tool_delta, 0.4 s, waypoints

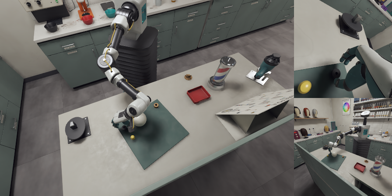R -177 780 338, -1 100 0, -100 -1 7, 46, tips 15 16 125, 23 77 125, 6 78 125, -10 40 66, -21 39 60. Base. Camera 841, -3 82 57, 100 4 0

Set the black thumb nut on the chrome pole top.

R496497534501499501499t500500500i500500500m500500500r500500500l500500499 B500500500
